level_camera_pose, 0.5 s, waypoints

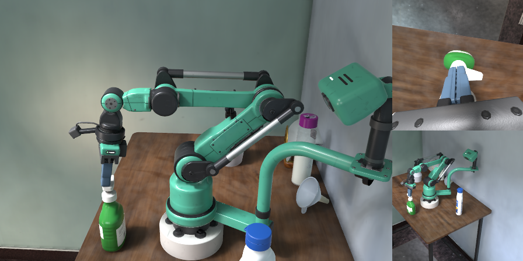R -190 468 720, -17 98 -5, -26 0 96, 0. Camera 636, 0 44 90, 100 0 0
R453617430483598495474500596000

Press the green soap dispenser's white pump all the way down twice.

R453614430483598496474500597004
